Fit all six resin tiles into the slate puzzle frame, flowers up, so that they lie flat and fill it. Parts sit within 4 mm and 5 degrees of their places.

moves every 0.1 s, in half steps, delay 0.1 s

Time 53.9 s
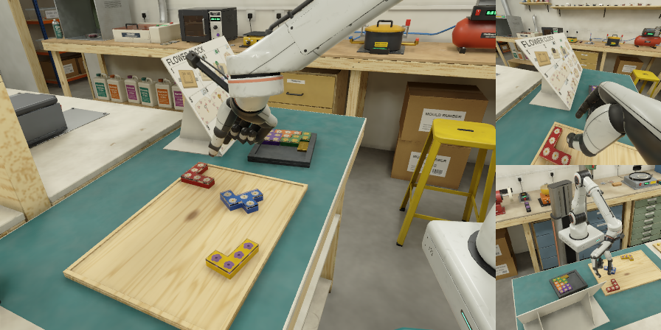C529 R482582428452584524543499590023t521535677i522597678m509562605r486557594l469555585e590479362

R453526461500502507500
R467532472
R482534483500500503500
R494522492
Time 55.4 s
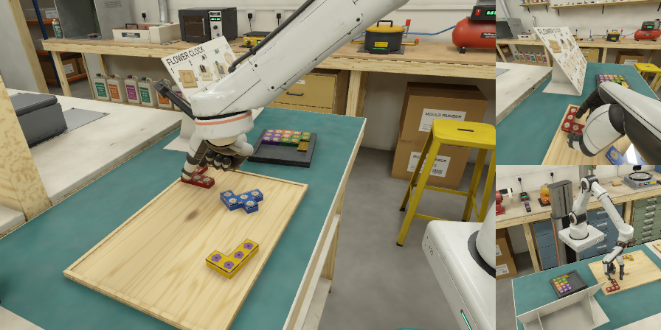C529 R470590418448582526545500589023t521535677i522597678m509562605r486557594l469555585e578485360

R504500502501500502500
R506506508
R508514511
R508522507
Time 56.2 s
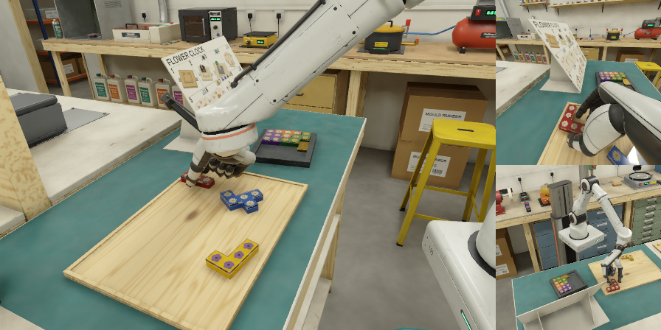C529 R471596420448581526545500589023t521535677i522597678m509562605r486557594l469555585e576486361

hold
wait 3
Rt500506500i499495500
hold
Ri500495500
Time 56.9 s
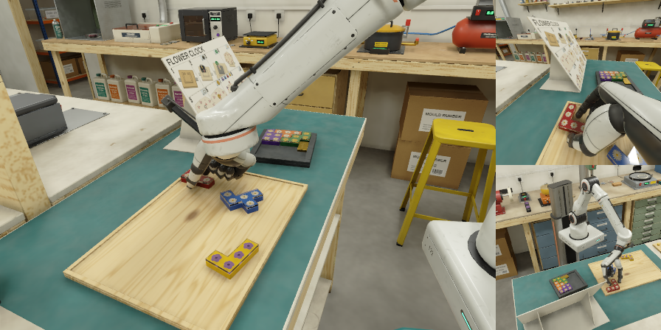C529 R471597420448581526545500589022t521536677i521597678m509562605r486557594l469555585e575486361

Rt500505500i500494500
Rt500504500
Rt500504500i500494500
Rt500499500i501494500l501500500
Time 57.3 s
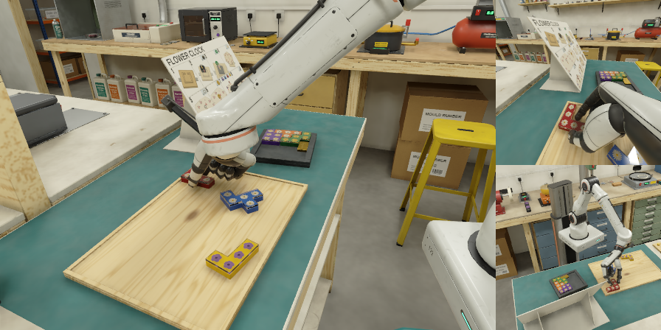C529 R471597420448581526545500589011t521543677i521590678m509562605r486557594l469555585e575486361

Rt501504499i501496499
Rt501512497i502489497m500500497r500500497l501501497
Rt501520494i502484494m500499495r500500496l501500496
R502490499t502521493i503482493m500500495r500500496l501500496
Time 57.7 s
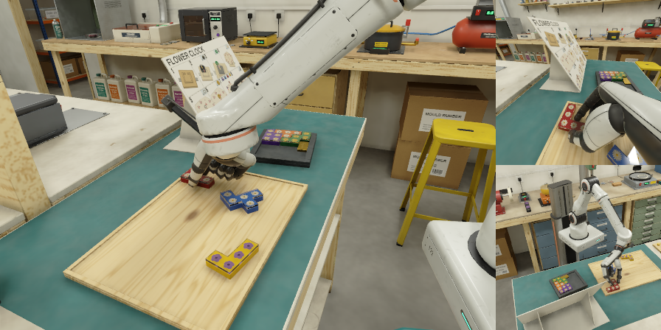C529 R471597420448581526545500589010t522544677i522587678m509562605r486557593l470556584e575486361

R502476499t502521494i503480493m500500495r500500496l501501496
R505460504500504500500m500500495r500500496l501501496
R513454510500512500500m500500496r500501496
R521458522500522500500m500500496r500501496l500501497
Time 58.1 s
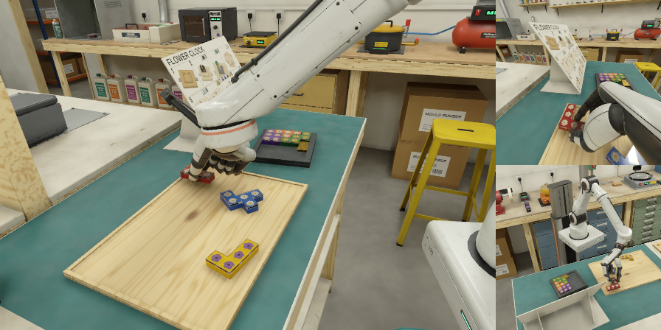C529 R471593420448581527546500589008t521545676i522587678m509562598r486557587l470557579e577485361

R529468528500530500500m500500496r500501496l500501497
R534476532500536500500
R535484534500538500500m500500496r499501497l500501497
R535490536502538499500
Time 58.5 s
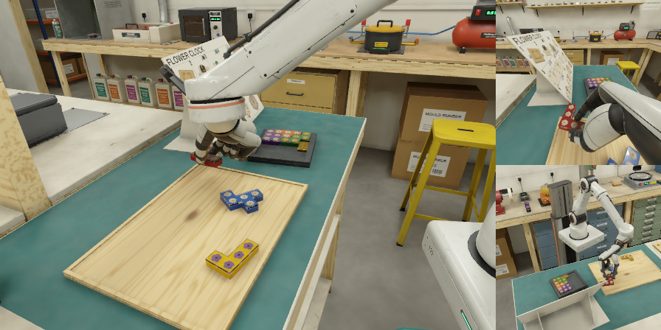C529 R477585426455581536563501577008t521546676i522587678m509562593r486558583l470558575e577485362

R535494536502538499500m500501497r499502498
R534494535501538502500
R535494534501538502500
R536496535500540500500m500501499r500502498l500501499
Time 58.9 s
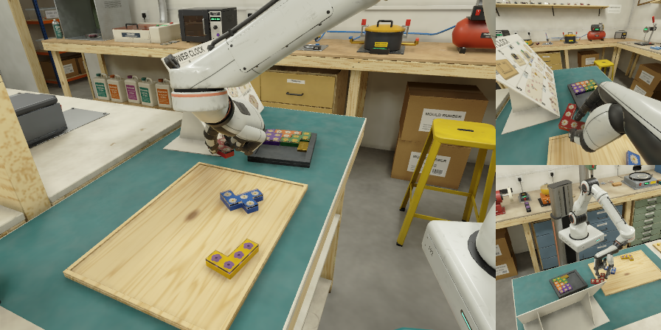C529 R485584434466581547582501557008t521546676i522587678m509563590r485559581l469559573e572488364

R535498536500538500500
R532500536502538499500
R532500536502538499500
R533502538500538500500
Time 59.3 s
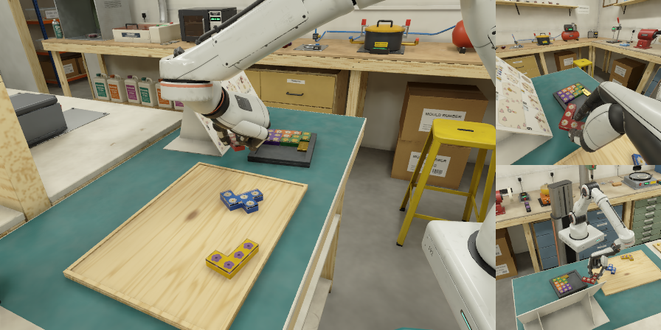C529 R493583442481581555595501532009t521546676i522587678m509564589r486561579l469560572e567493369

R535502536500536500500
R535504536502536499500
R533506538502538499500
R532510539500536500500
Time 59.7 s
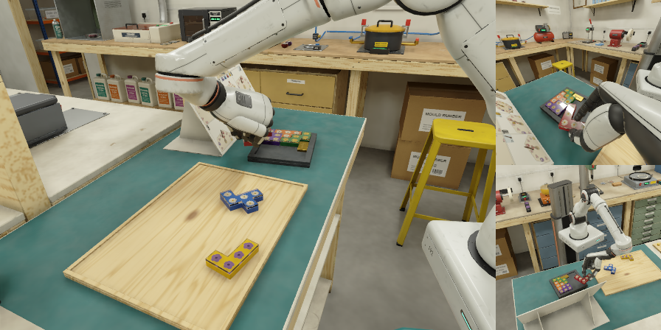C529 R501584450497582558600501504009t521546676i522587678m509564589r486561579l469560572e561499376

R533514538500536500500
R528518531500530500500
R518522521503520500500
R511520512503512500500
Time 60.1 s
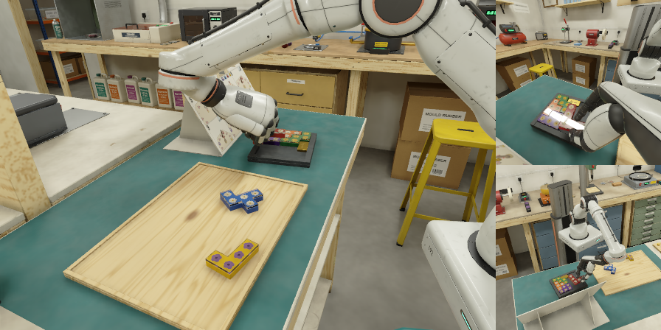C529 R508587458512582556598501478009t521546676i522587678m509564589r486561579l469560572e557506384

hold
hold
hold
hold
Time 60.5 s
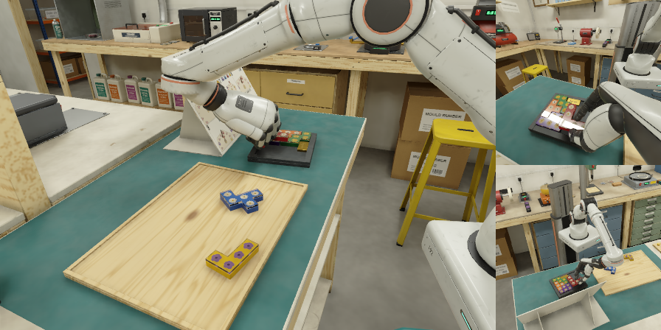C529 R510590459515581556596501473009t521546676i522587678m509564589r486561579l469560572e556509386

hold
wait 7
R502506496502502499500
R502512496503504498500
R502512499
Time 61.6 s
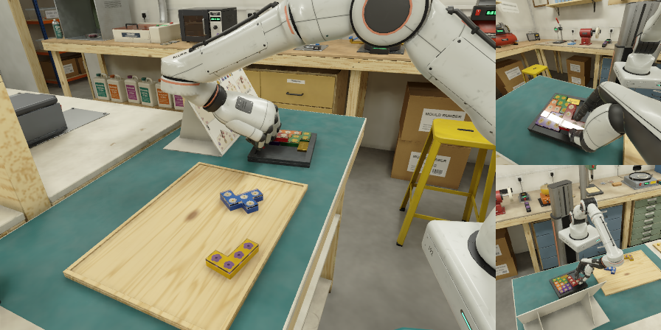C529 R510591459516581557596501472009t521546676i522587678m509564589r486561579l469560572e555509386

R501508502
R502506499
R502506499
R503506500
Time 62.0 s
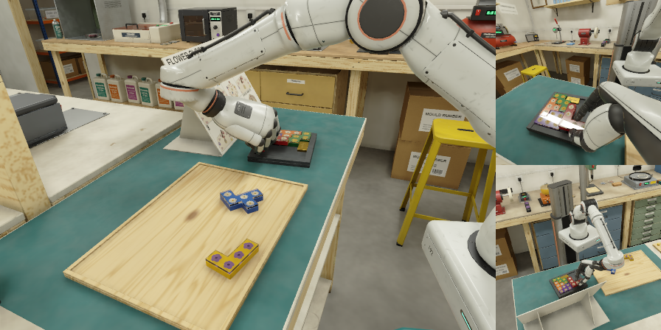C529 R509593459517580557596501471009t521546676i522587678m509564589r486561579l469560572e554511386

R505506504
R504504502t503520494
R503502500
R502502499
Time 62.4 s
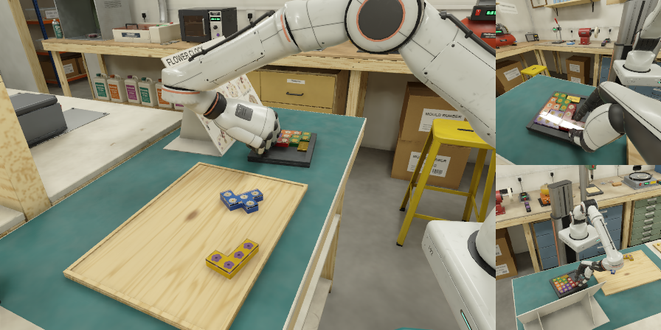C529 R510595460517580557596501471009t521546676i522587678m509564589r486561579l469560572e554511387

R500502500
R500502500
R498500501
hold
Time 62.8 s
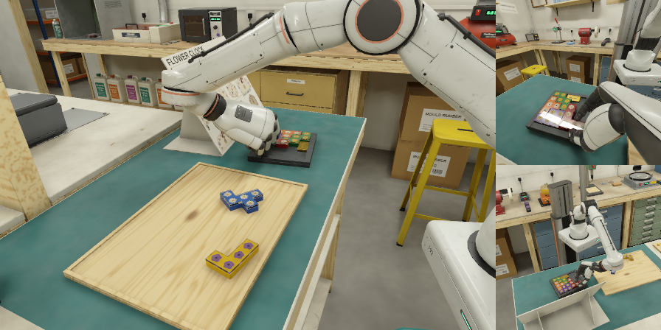C529 R510596460517580557596501471009t521546676i522587678m509564589r486561579l469560572e553512387

hold
R502498499
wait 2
Rt502510497i502490497
Rt499500500i500499500
Rt500499500i500501500
Rt500498500i500501500
Rt500498500i500501500
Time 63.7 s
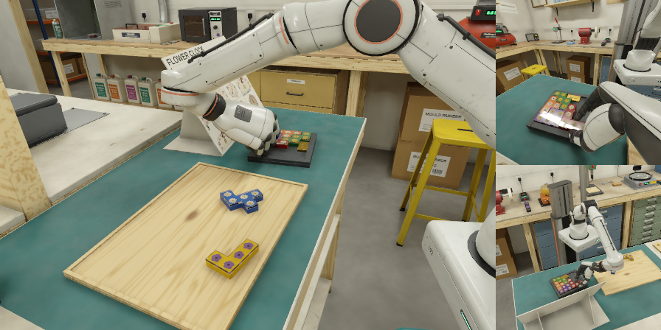C529 R509596460517580557596501471011t521544677i522589678m509564589r486561579l469560572e553512387

Rt500498500i499502500
Rt500495500i499505499m500499506r500498505l501498504
Rt500496500l500498504
Ri500503500m500498511r500498510l501497508
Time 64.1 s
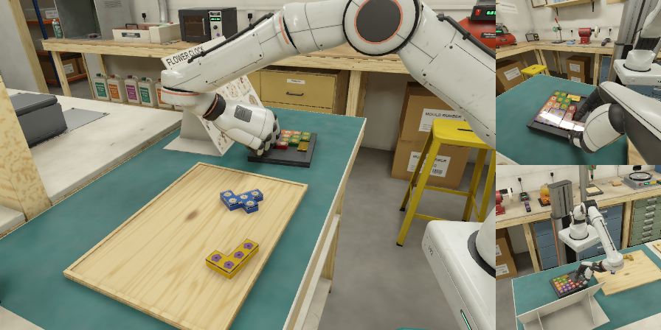C529 R509595460516580557596501471015t521541676i521591678m509563590r486560580l469559573e553512387

Rm499500506r500498507l500499505
R502496499m499501506r500500505l500500504
R502492499m500500503r500500503l501500502
R502486499m500500503r500500503l501500502
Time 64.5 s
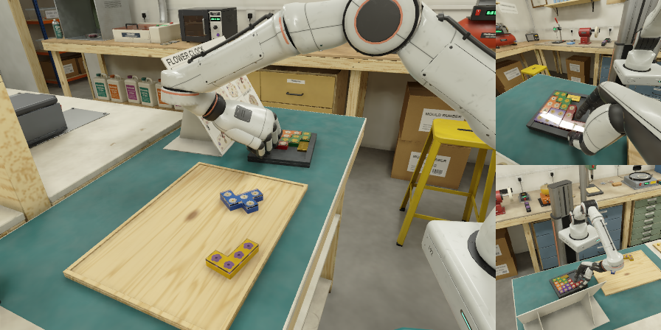C529 R509595460517580557596501471019t521539676i522595678m509562600r486558590l469557580e553512387

R502484499m500500503l501500502
R502486499m500500503r500499502l500500502
R502492499m500500503l500499502
hold
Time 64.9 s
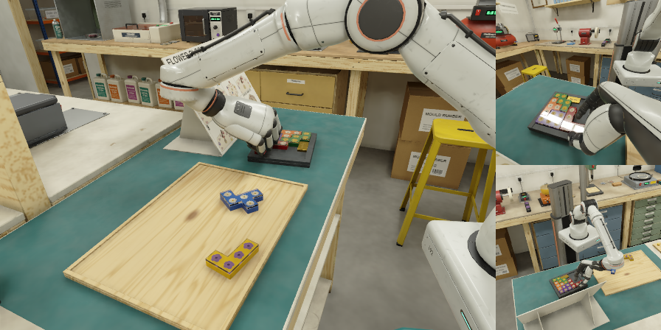C529 R509593460516581557596501471019t521539676i522595678m509562604r486557593l469557583e554511387

Rl501499501
hold
hold
R497488492500496500500
R488478481500492500500
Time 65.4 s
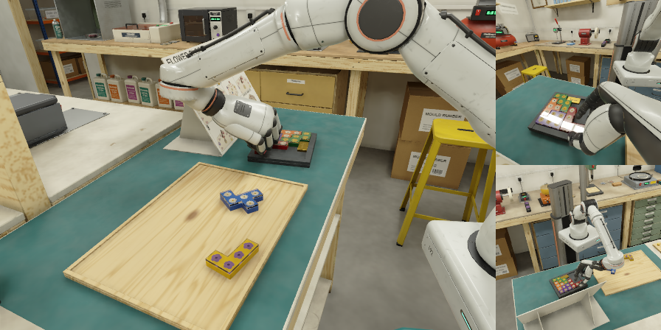C529 R509592460516580557596501472019t521539676i522595678m509562605r486557594l470555585e554511387

R480480470500486500500
R472490463500482500500
R471496462500480500500
R476500468500482500500
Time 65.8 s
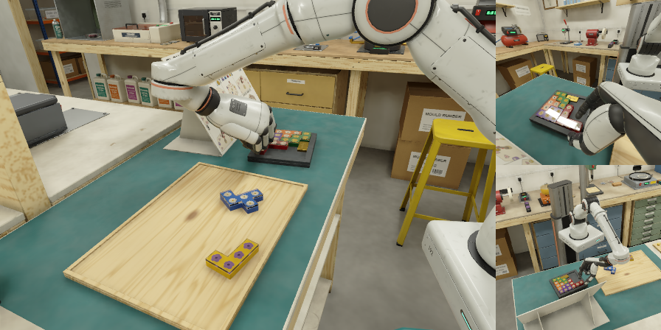C529 R503589453510580559599500483019t521539676i522595678m509562605r486557594l470555585e554508382

R483506478500488500500
R491512484500492500500
R497512492
R500508497
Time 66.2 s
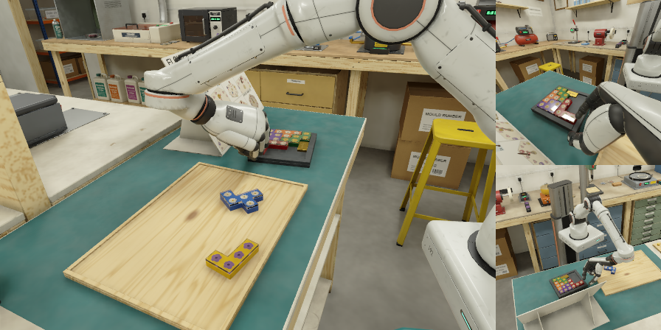C529 R500591449505580560600500491019t521539676i522595678m509562605r486557594l470555585e554507378

R502506503
R503504508
R506500508
R505500506
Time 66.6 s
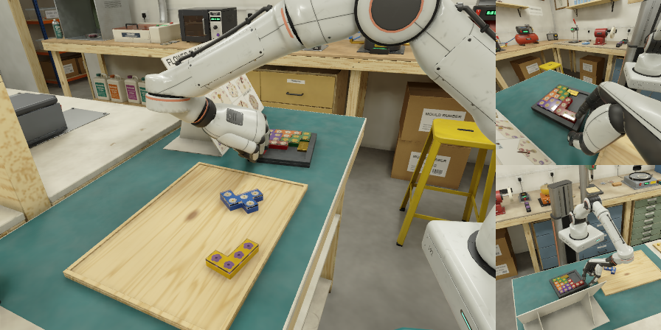C529 R500593450505580559600500491019t521539676i522595678m509562605r486557594l470555585e554507378

R504502502
R503506500
R502506499
R502506499
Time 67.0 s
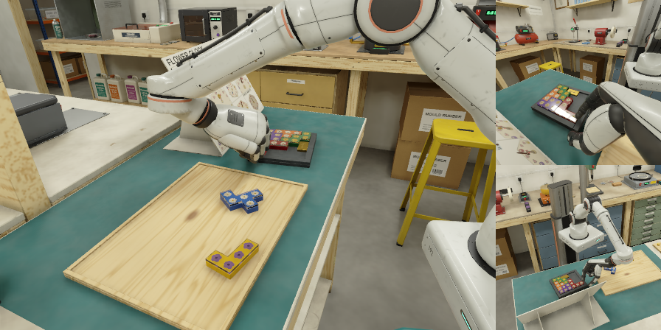C529 R500594450505580559600500491019t521539676i522595678m509562605r486557594l470555585e554508379

R500502497
R499498496
R500488497
R502476499
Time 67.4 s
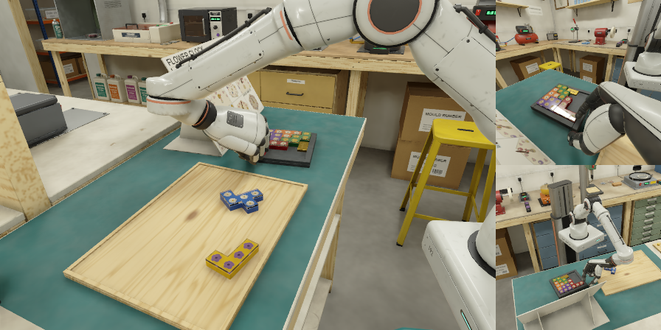C529 R500594450505580559600500491018t521539676i522595678m509562605r486557594l470555585e553508379

hold
R502492499
hold
hold
hold
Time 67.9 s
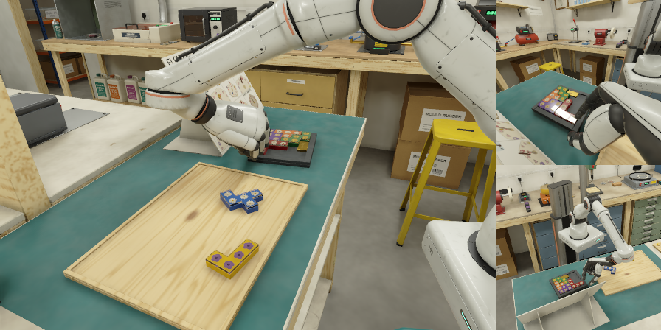C529 R500591449505580559600500491018t521539676i522595678m509562605r486557594l470555585e554507378

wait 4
R503480490499492498500t500497500i500503500
R504464479498484497500
R504460465498474494500t500497500
R503470455498468491500
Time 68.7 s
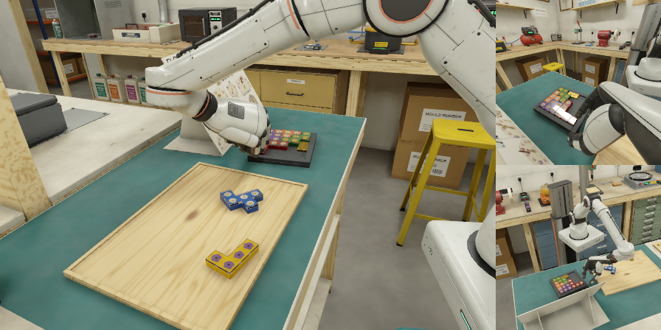C529 R500588448502581559600499497022t521536676i522597678m509562606r486557594l470555585e557503376

R504478452497464490500
R504480452496464491500
R504484452496464491500
R504486452497464490500
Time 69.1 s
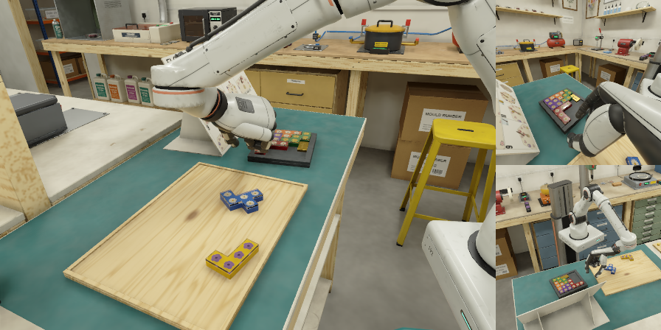C529 R500583438492582557597493524023t521535676i522597678m509562606r486557594l470555585e565494368

R503488455497464490500
R503490455496464491500
R503492455496464491500
R502492453496464491500
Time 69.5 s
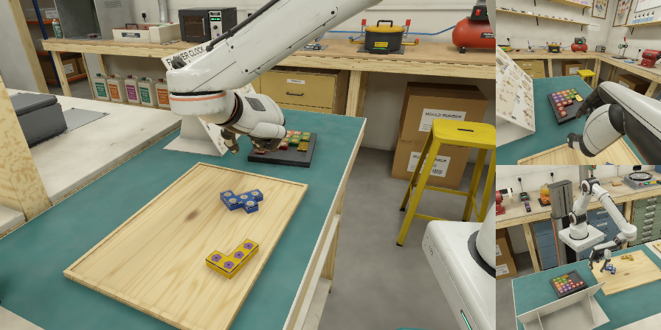C529 R499581427483584551586487550023t521535676i522597678m509562606r486557594l470555585e575486362

R503492455496464491500
R503492455497464492500
R503494455497464492500
R503494455496464491500
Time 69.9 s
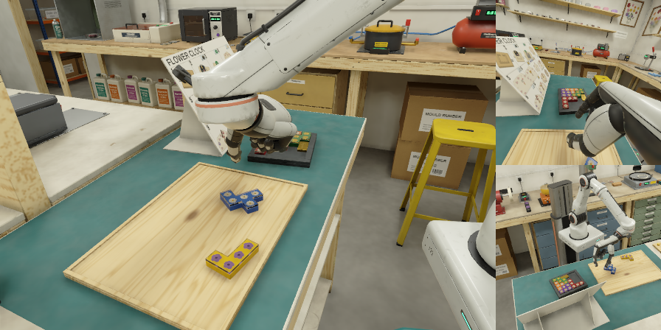C529 R499579417476587544567483572023t521535676i522597678m509562606r486557594l470555585e585481357

R502496456496464491500
R502496456496464491500
R502496456496464491500
R502496456494464492500
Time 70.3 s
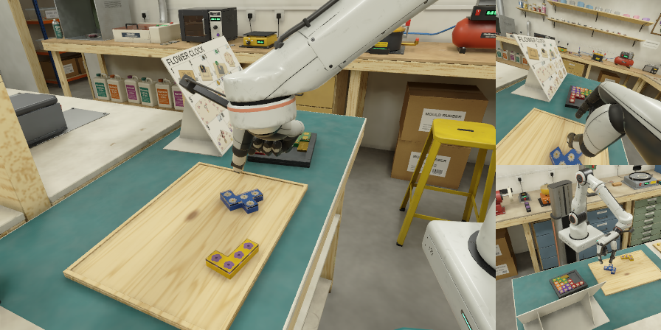C529 R499579406471589534544480588023t521535676i522597678m509562606r486557594l470555585e596478355

R502498456494464492500
R500500457496464491500
R500500457496462491500
R500500457496462491500
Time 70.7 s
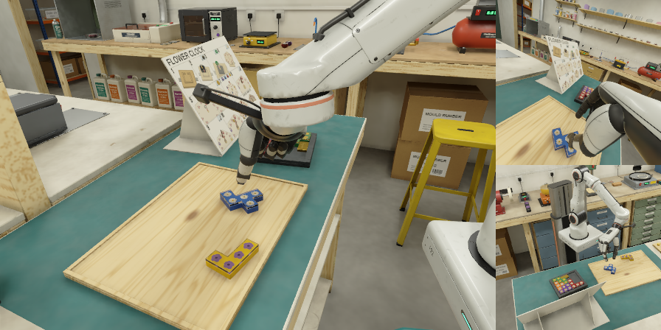C529 R499579396470592524517481597023t521535676i522597678m509562606r486557594l470555585e605475355

R501500454496464491500
R499500456494464492500
R500502457494464492500
R500502457496464491500
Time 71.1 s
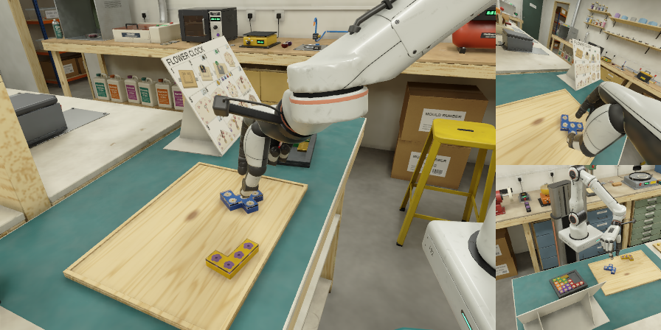C529 R498580385472595513488483598023t521535676i522597678m509562606r486557594l470555585e614475355

R499504456496462491500
R497504457494462492500
R499506456494462492500
R499506456494464492500
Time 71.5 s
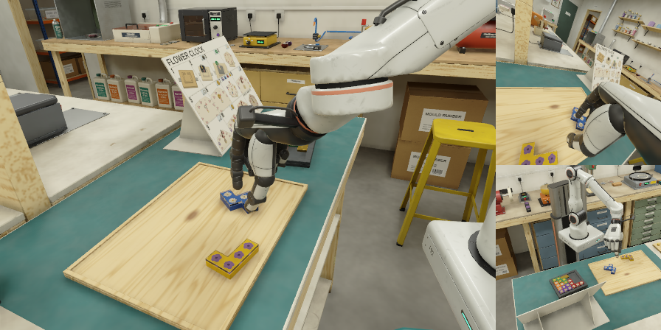C529 R498581375476597504460487591023t521535676i522597678m509562606r486557594l470555585e621474356

R497510457494464492500
R497512457494464492500
R497516457496462491500
R497520457496464491500
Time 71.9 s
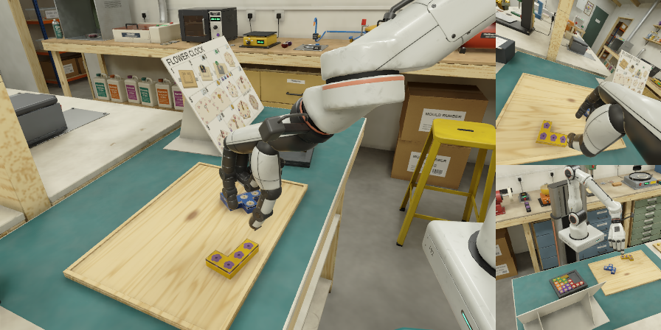C529 R498583364483598496437492577023t521535676i522597678m509562606r486557594l470555585e624475356

R498530464494470492500
R498534474494478495500
R499524488
R500508497497498500500
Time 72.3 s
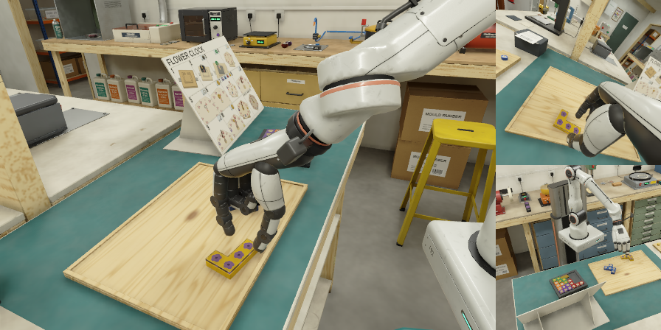C529 R498589356491599490420498561023t521535676i522597678m509562606r486557594l470555585e621474356

hold
hold
hold
R501500502
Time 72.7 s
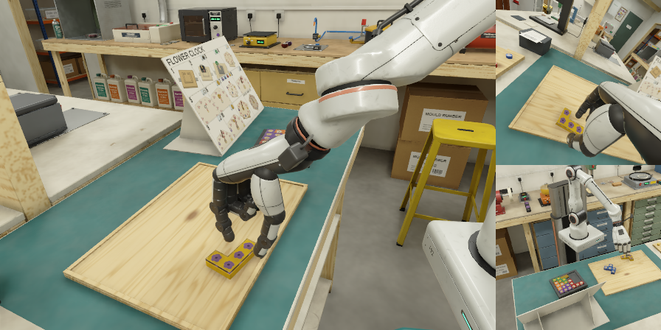C529 R498590355491599489420499560023t521535676i522597678m509562606r486557594l470555585e621474356

hold
R500500503
R501500504
hold
R501500502
hold
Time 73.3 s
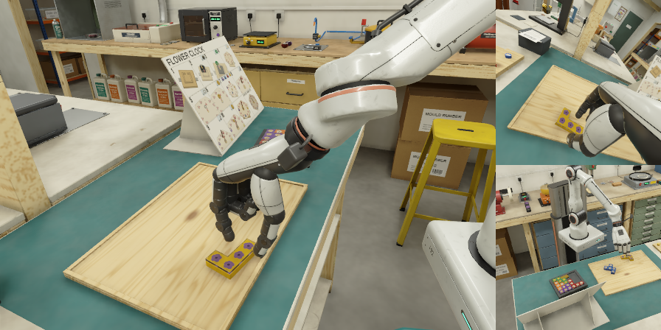C529 R498591356491599489420499560023t521535676i522597678m509562606r486557594l470555585e621474356

hold
R494506502
R488514501
R491520502498500501500
R498522501
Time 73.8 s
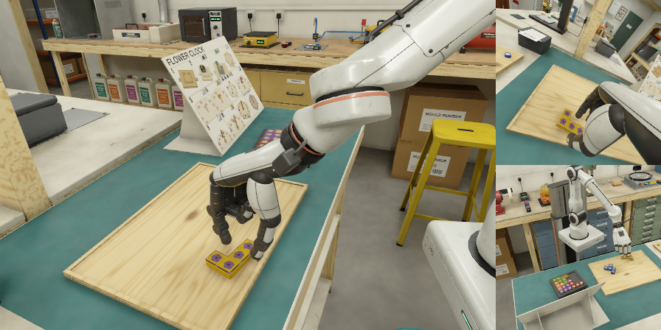C529 R496593356491599489420499560023t521535676i522597678m509562606r486557594l470555585e618474356

R503520500
R502516499
R500508500
hold
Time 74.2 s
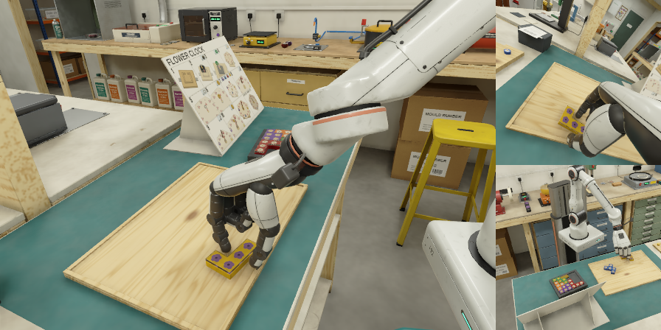C529 R496597356491599488420499560023t521535676i522597678m509562606r486557594l470555585e615474355

hold
hold
Rt501500500
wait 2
Rt501505500i500495500
Rt501504500
Rt501505500i500495500
Rt500505500i499494500
